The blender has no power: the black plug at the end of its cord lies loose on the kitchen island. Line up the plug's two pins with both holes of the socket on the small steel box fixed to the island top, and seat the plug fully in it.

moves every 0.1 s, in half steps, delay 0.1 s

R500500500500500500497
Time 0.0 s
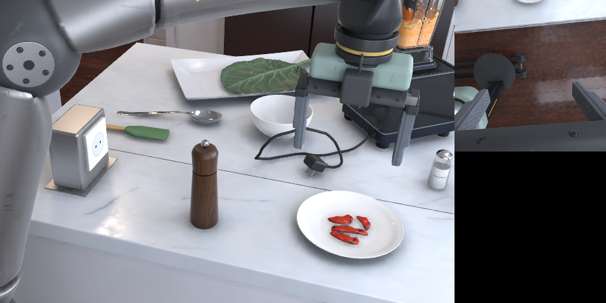C532 R537597404500600500596500472110e452551374

R501500512502502499500
R500502529501506497495
R501502555502510496500
R500504578503514493494
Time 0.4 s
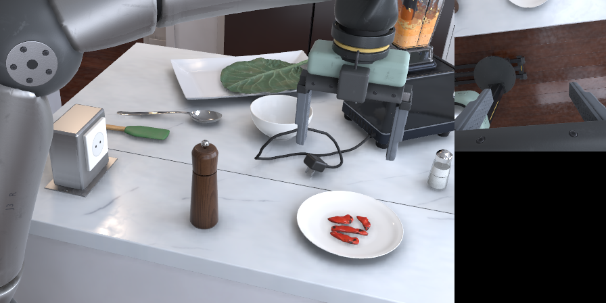C532 R537597409501600501595499469102e452551375

R500508592504516492500
R502510601506518491494
R503514603506518491500
R503518603507518493493
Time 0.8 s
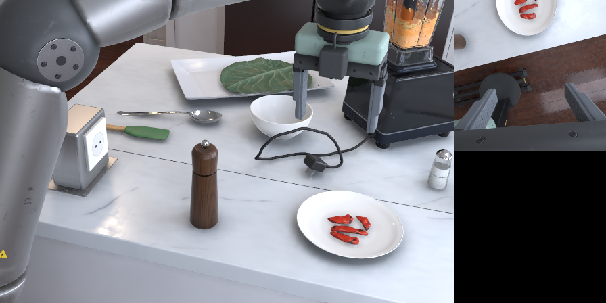C532 R537599430508600503590495457090e455552380

R502522601507520493500
R502526601506520491494
R500530599506518491500
R503534595507518493494
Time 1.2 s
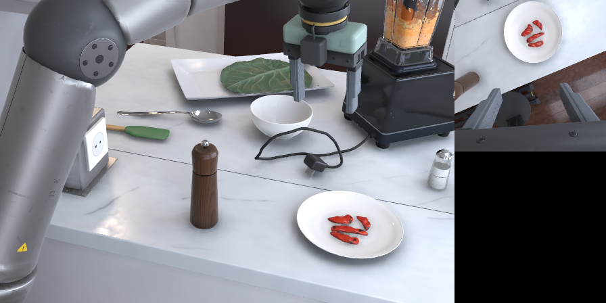C532 R537604452514599506582491444077e460556389

R504538594509518492500
R503542595510518493493
R503546593510518493500
R505552589509518492500
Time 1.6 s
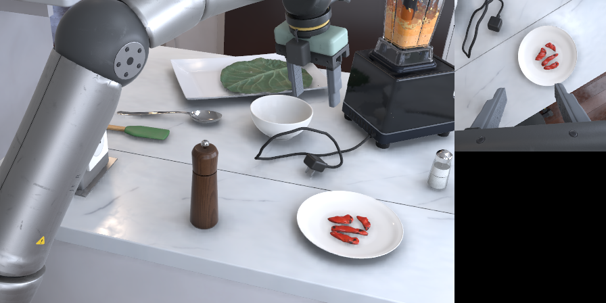C532 R537613473521597510573491432064e464561399

R505556584509518492500
R505560581510516493500e517534546
R507566578510516493500e517536546
R508572572510518493500e513536547
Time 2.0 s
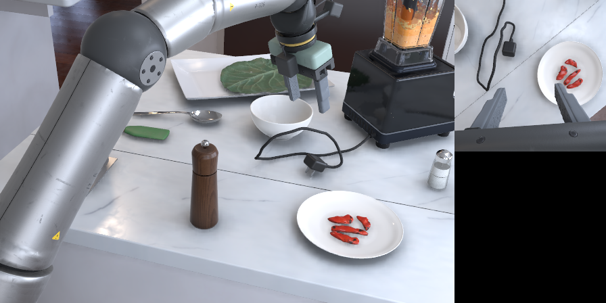C532 R538626492527595513562493422064e468568411

R508578565510518493500
R510584556510518493500
R512584545512516492500
R511580534511514495500
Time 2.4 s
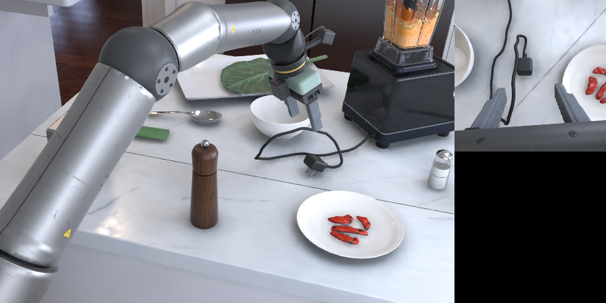C532 R540644506534593515550496414064e470577422

R511566519509512496500
R510548510505508497500
R505526504503504498500
hold
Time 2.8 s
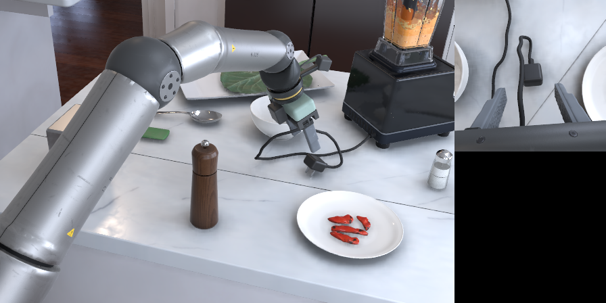C532 R542657511538591517543499410064e471582427

R500500500
hold
R500500500500500500495
R502490499498500504500
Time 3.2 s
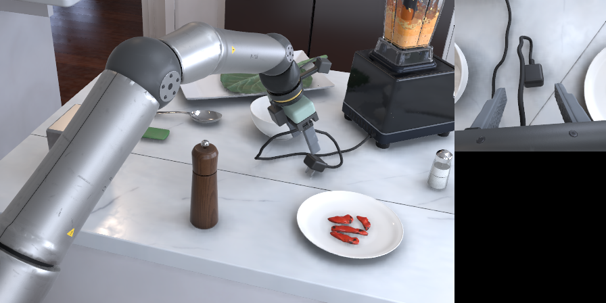C532 R542657511538591518543500410061e471582427

R504474499495498511495
R509462499493498515500
R512452496491498518497
R516462484493498515500
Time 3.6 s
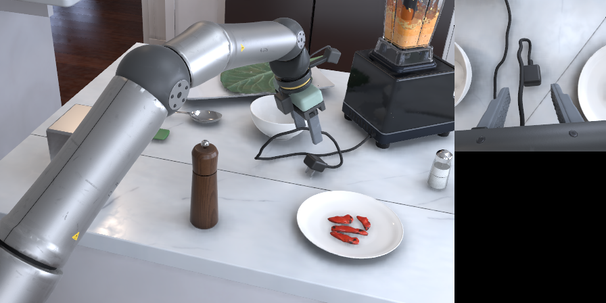C532 R544649510528595513544500410051e476588429

R523482462496500508500
R522506461
R520534476
R515554494
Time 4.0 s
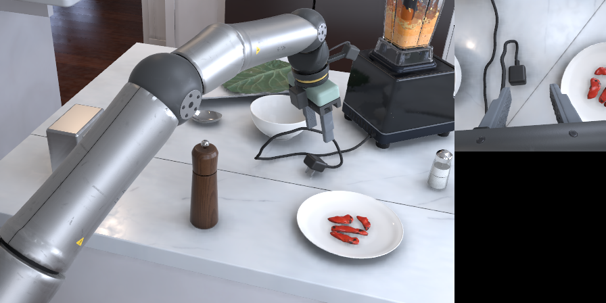C532 R549650504525596512544500410051e479588426

R512556504
R504548517
R494534531
R488522535
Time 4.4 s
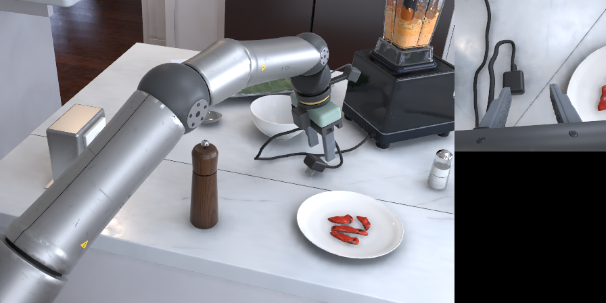C532 R550661507525596512544500410051e480593429

R488516532
R493508522
R497504509
hold
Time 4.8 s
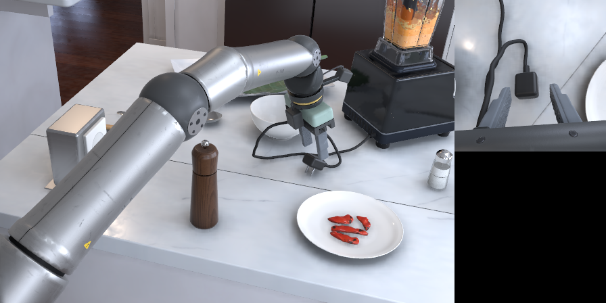C532 R548663512525596512544500410051e480597433

hold
hold
R499502503497498499500
R499504506492496498500
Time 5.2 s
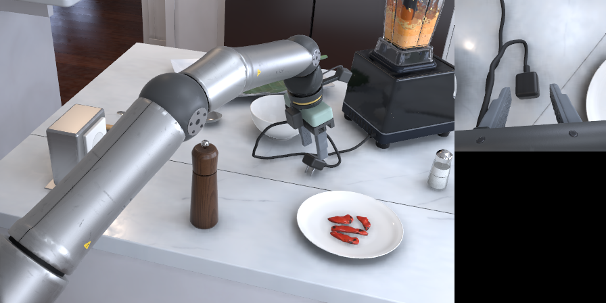C532 R548663512525596511544499410051e480597433

R500508507485494496500
R501512509484494494500
R505526507488494496500
R509536503492496498500
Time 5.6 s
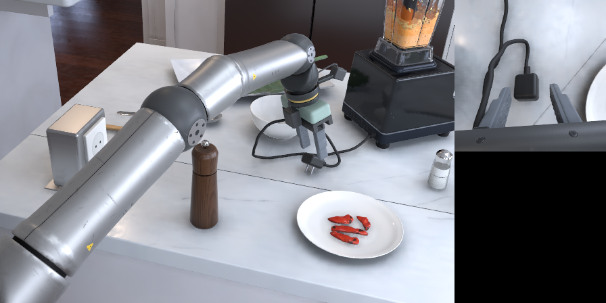C532 R548665514527596503548489413051e479605438

R510534500
R506526501
R504512499
hold
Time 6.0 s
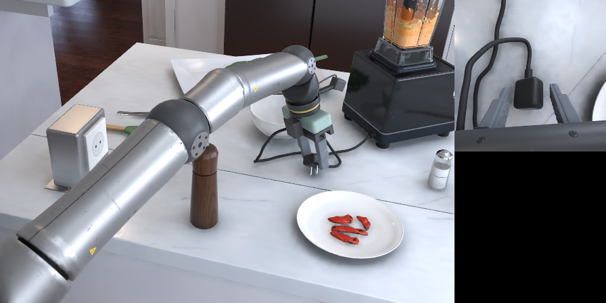C532 R550672514528596501549487414051e480612440

hold
R500500500500500500460
R500500500500500500460
R500500500500500500460
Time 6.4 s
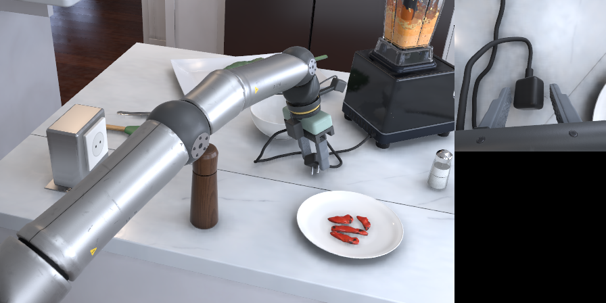C532 R550672514528596501549487414043e481612440

R501500502500500500490
R500500500500500500490
R500500500500500500490
hold
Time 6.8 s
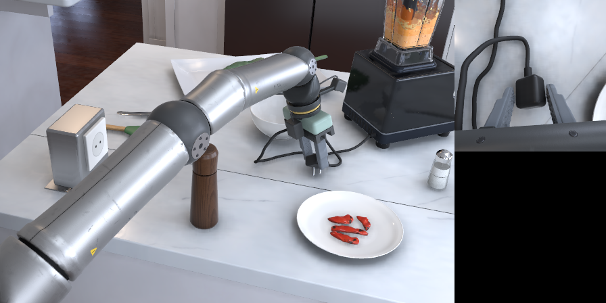C532 R550672514527596501549487414042e481612440

hold
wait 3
R500500500506504501500
R498500501511506505500
R499500498517510510500
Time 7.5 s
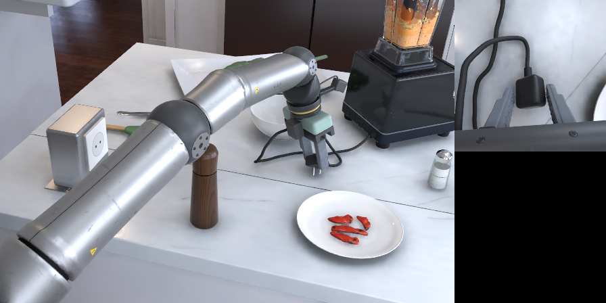C532 R550672514527596503547490413042e481610439

R499498498522512511500
R498498497526514513500
R496498498526514513500
R499498498526514513500
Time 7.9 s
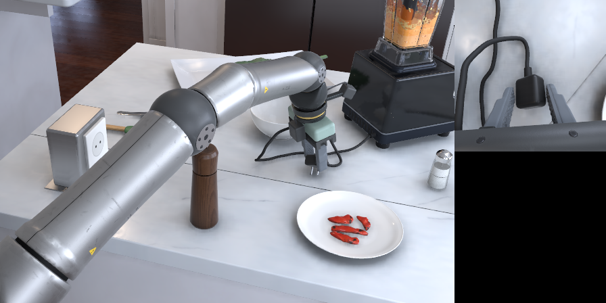C532 R549672514519597518539509408042e484601431

R499500498525514515500
R499500498525514515500
R497500499526514513500
R497500499526514513500e523482455
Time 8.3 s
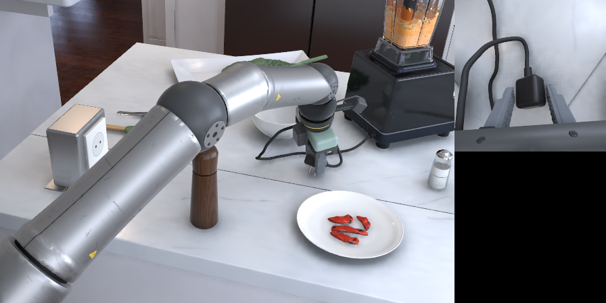C532 R549671514512594532528528408042e487597425

R499500498523512513500
R501500497517508510500
R499500498512506506510
R500500500507504503508
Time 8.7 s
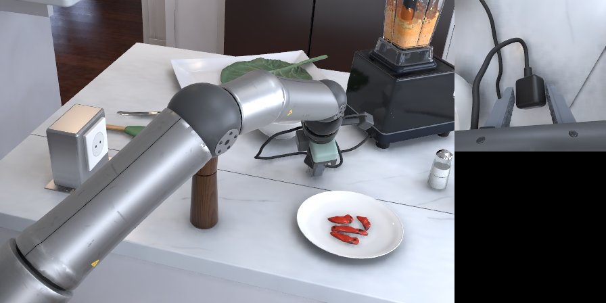C532 R549672513507588547516546413042e491594417

hold
hold
R499500498497498499500
R499498498493496497500
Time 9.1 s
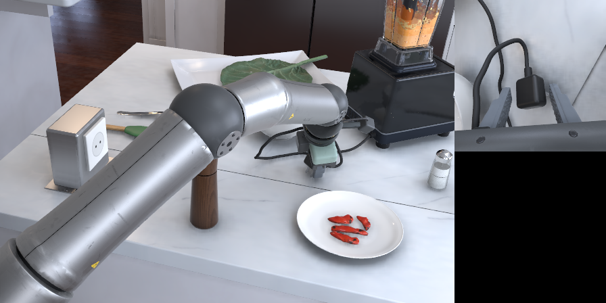C532 R549672513507587549514548414050e492593416

R502496499490494492500
R503494498483492490500
R503492498479488488500
R504490499478486486500
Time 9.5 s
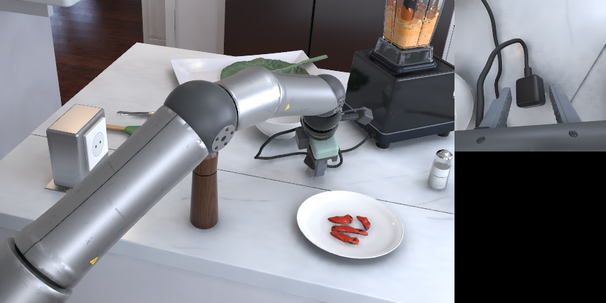C532 R549670513510591541522538410050e490594419

R504490499475486485500
R501494502475486485500
R499496503475486485495
R500496500475486485500
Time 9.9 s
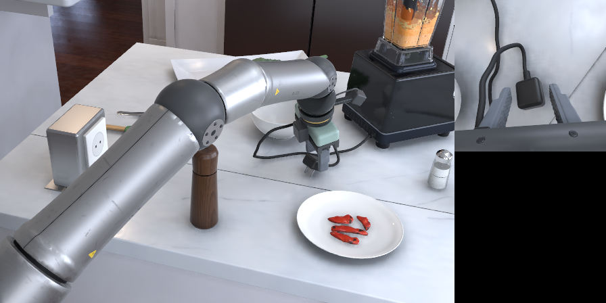C532 R550668513517596523537516408045e485598428

R499498503478488486500
R499498503485492489500
R498498501490494492500
hold
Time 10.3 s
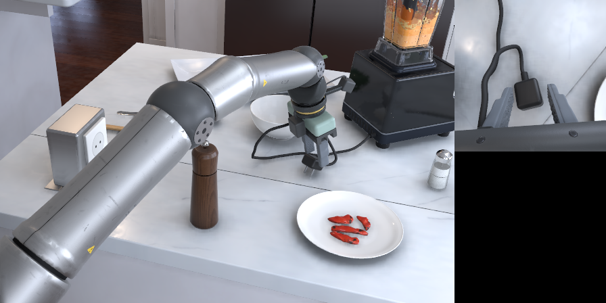C532 R550668513524596514544502410045e482601433

hold
hold
hold
R501502502498494501500
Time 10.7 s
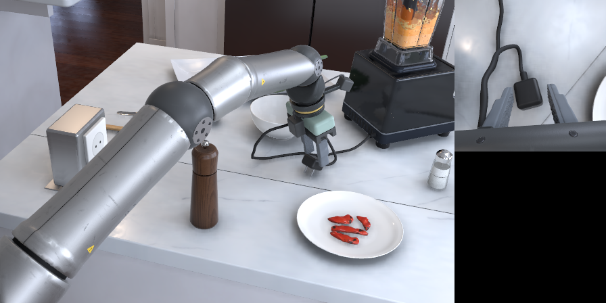C532 R549668513525596512545500411045e482601433

R499502503498486501500
R497502502497480499500
R497500502497476499500
R499502503498480501500
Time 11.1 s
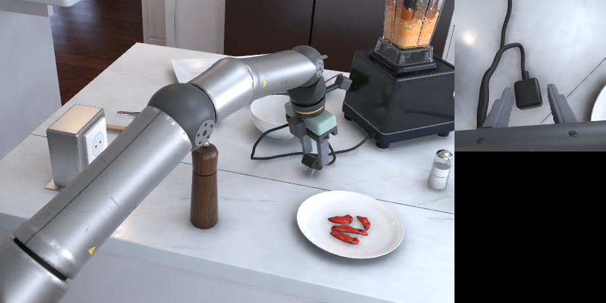C532 R549668514523596514555499417045e482602433

R498502501498488501500
R498500501499494498500
hold
R500500500
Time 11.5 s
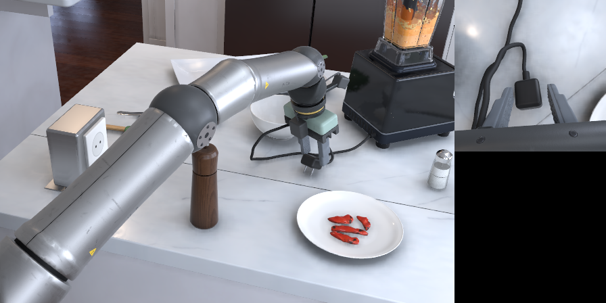C532 R549668514522597515562498421045e483602433

R500500500500500500497
hold
R500500500500500500497
hold
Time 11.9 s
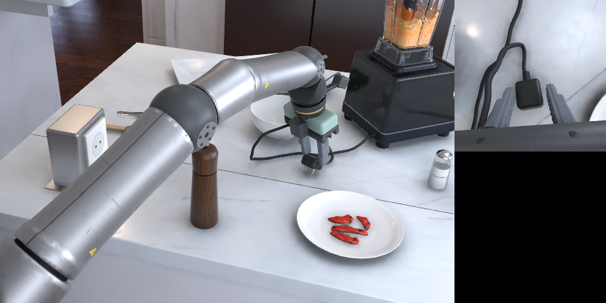C532 R549668514522597515562498422038e483602433

R500500500500500500497
hold
R500500500500500500497
hold
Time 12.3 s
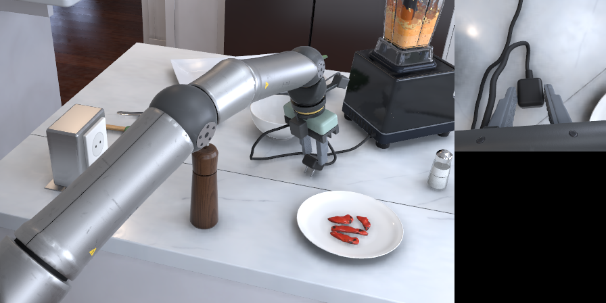C532 R549668514522597515562498422036e483602433

R500502500
R501508502500500500496
R504514502500500500509
R505520504
R502524503
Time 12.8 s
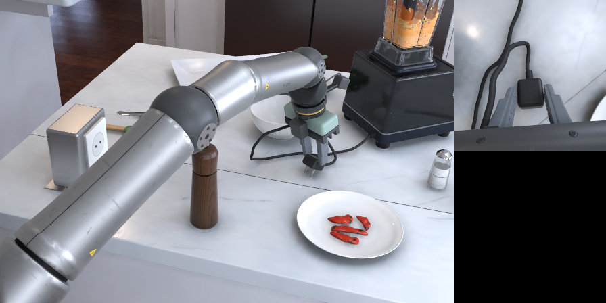C532 R549670514522596515562498422036e484603433

R501518502
hold
hold
hold
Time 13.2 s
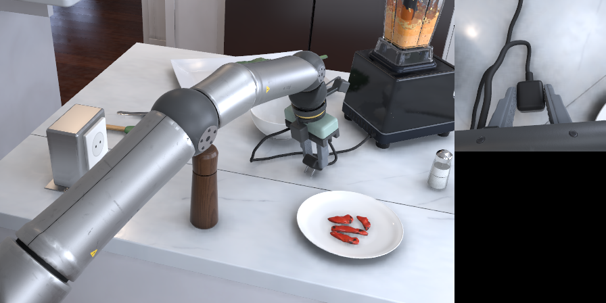C532 R550671515522596515562498422036e484604433

R500508500498500501490
R500504500
R499490498
R497468495
R490438490
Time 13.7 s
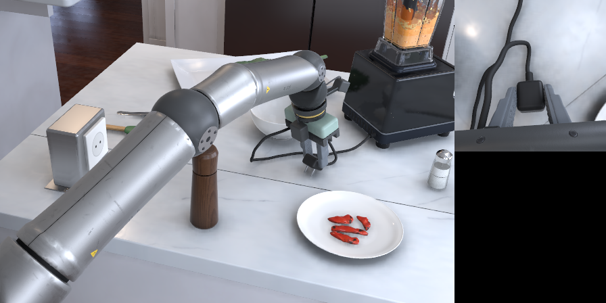C532 R549670514521597515562498422035e484604433

R484416484499500503500
R470410474496504508500
R456414467492508513500
R440422462488512518500
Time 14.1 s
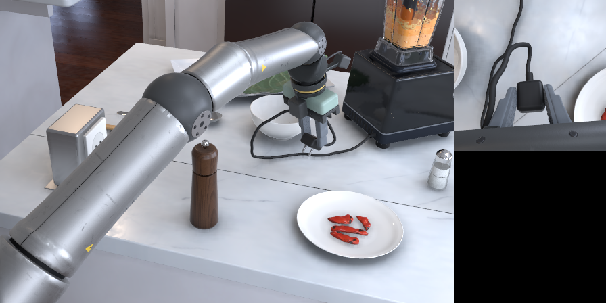C532 R546654511519597513561499421035e481595430

R428434459484516523500
R423448466484520526500
R421460477485522525500
R422474496489526522500
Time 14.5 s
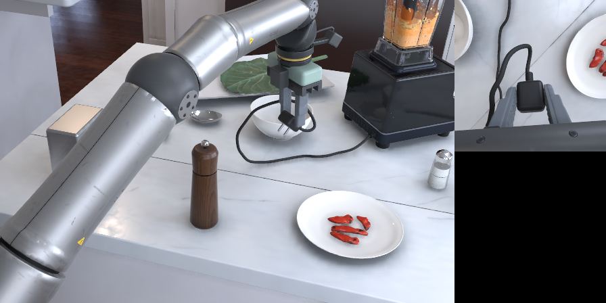C532 R529638502503600500550499413035e475587428

R419484512492530517500
R413494521498532511500
R406500519499532506500
R401506505498530508500e463450474
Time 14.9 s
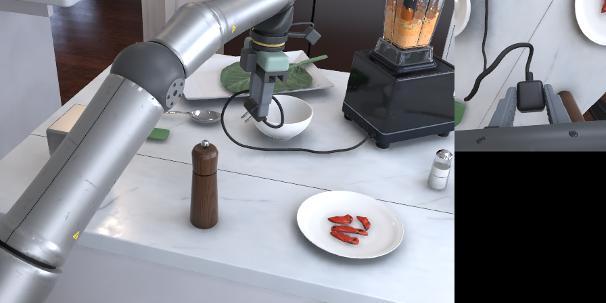C532 R513635504492600497531500405035e471583428

R399512492499528513500e468448464
R407514484500524517500
R416516487498520518500
R439516493499516516500
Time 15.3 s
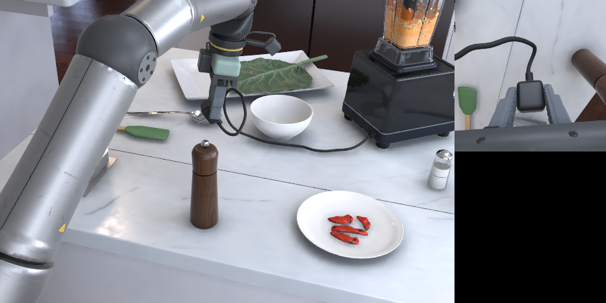C532 R491637503483599499510500401035e463573422

R462510494499510513500
R483504497
hold
hold
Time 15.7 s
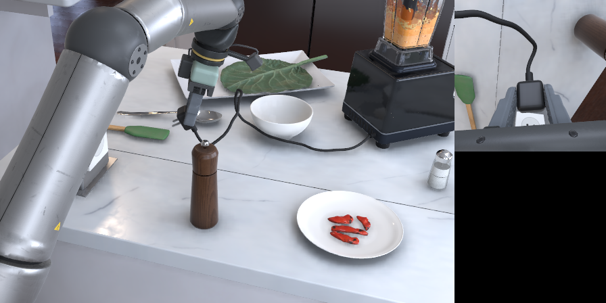C532 R481640501474597499502500400035e461570420

hold
R487504499501504504500
R471510496501508512500
R454516493501510519500
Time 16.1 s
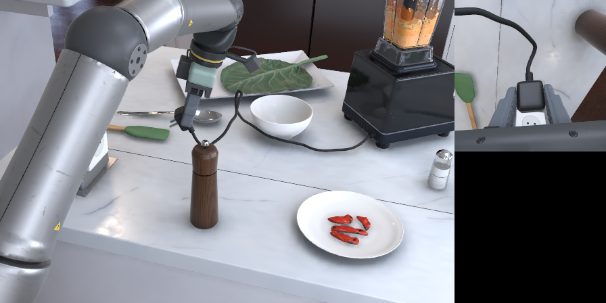C532 R478641501470595500499500400035e461569419

R444522493501514523500
R437524493503516525500
R434526492505518528500
R439528493504518531500
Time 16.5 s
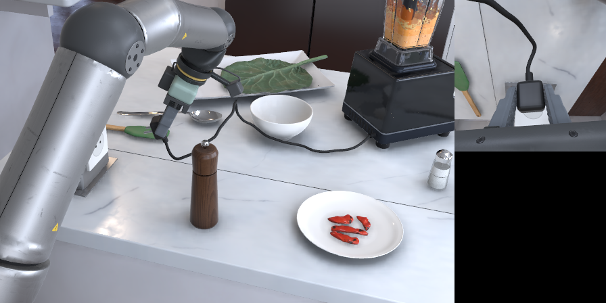C532 R466646500455589505489500401035e461568416

R445528494505516528500
R452526494505516525500
R461520496506514523500
R476516497504512517500
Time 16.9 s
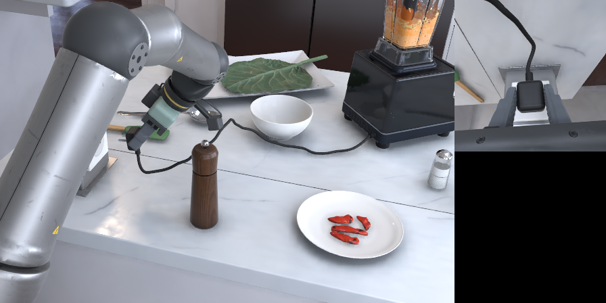C532 R454652498439578515476500403035e462567413

R487512499502508511500
R494504499502504506500
hold
hold
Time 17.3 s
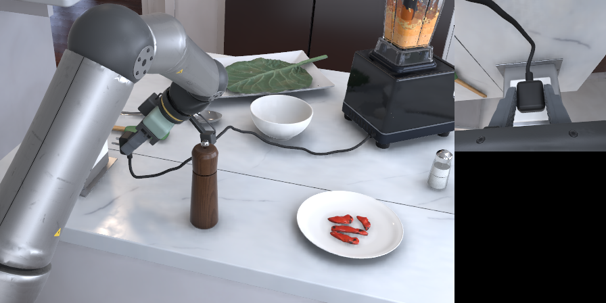C532 R452654498435573520471500404035e464567412

R486510505500498500500
R472520512
R464522515501498502500
R466516511
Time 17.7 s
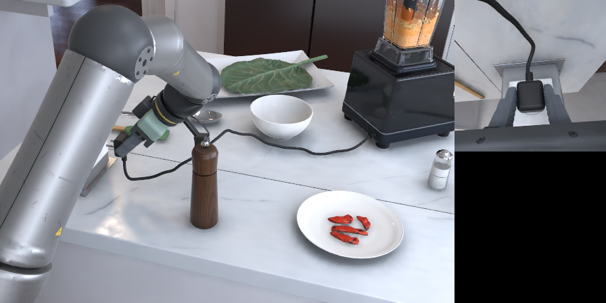C532 R448657500434573519472500404035e464567414

R472510509
R474502508
R477500506
R476500507e499500503
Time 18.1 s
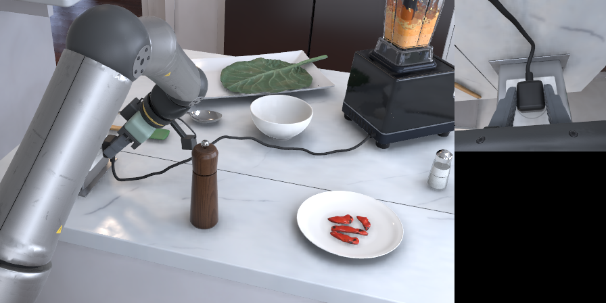C532 R442658502434573519472500404035e462568416

R470500509
R464500511
R461500510
R453500513
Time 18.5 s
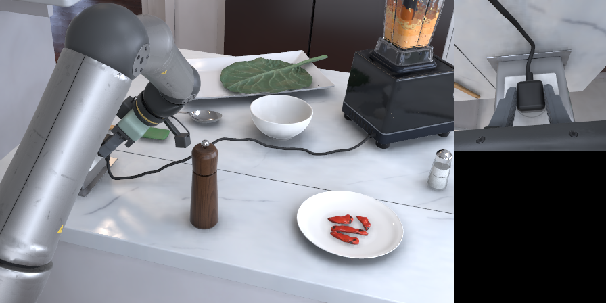C532 R439658502435573519472500404035e462568416

R459500511
R464500511
R474500508
R485500503
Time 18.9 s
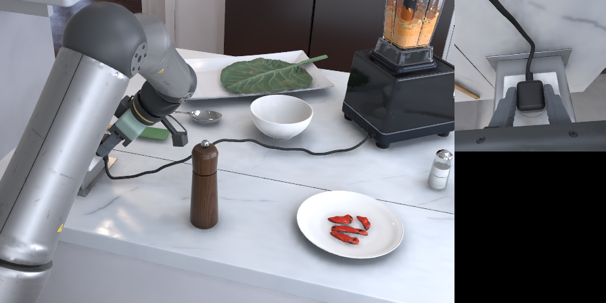C532 R438658503436574519472500404035e461567416

R496500501
R503500498
R505500497
hold
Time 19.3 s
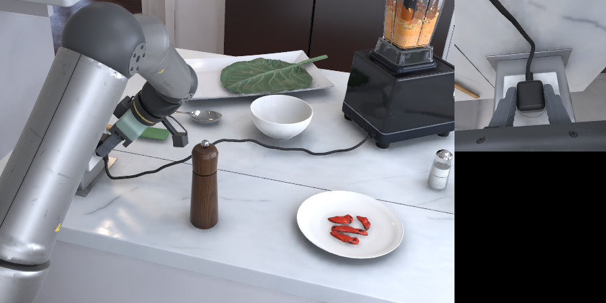C532 R439659503435573519472500404035e461568416

hold
R501498497
R499500498498498501525
R499500498
hold
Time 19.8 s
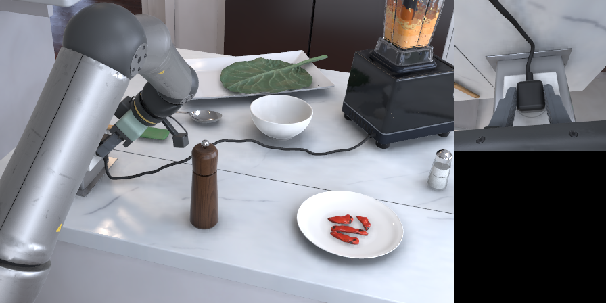C532 R438659503434573519472499404050e461568416

R500500500501500502500
R503498501
R511488498
R518474495500500500506
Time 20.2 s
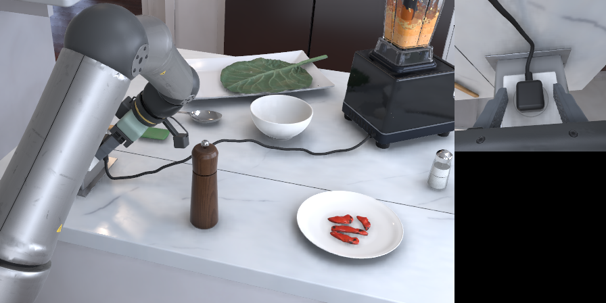C532 R439657502434573519472500404060e462568416

R522454492
R523438494500500500507
R521422495
R515416494500500500505
